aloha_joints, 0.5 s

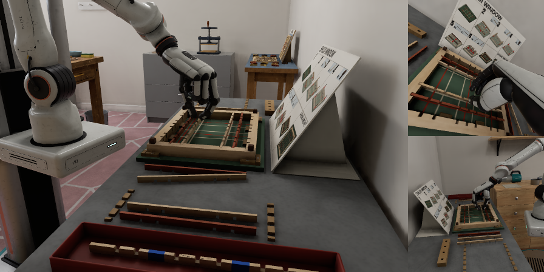R joints -20 -15 134 -30 28 25, 506 145 66, 3 0 -100, 100 9 4, 11, tips 21 50 177, 34 83 178, 9 83 178, -14 57 92, -31 57 82. Torso joints 380. Camera 929 -645 314, -43 84 -34, 89 46 0
[-0.344, -0.254, 2.340, -0.519, 0.485, 0.440, 0.08, 0.021, 0.050, 0.177, 0.034, 0.083, 0.178, 0.009, 0.083, 0.178, -0.014, 0.057, 0.092, -0.031, 0.057, 0.082, 0.380]

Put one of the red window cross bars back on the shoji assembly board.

[-0.607, -0.146, 2.237, -0.995, 0.833, 1.144, 0.08, 0.022, 0.050, 0.177, 0.034, 0.083, 0.178, 0.009, 0.083, 0.178, -0.014, 0.057, 0.094, -0.030, 0.056, 0.084, 0.380]
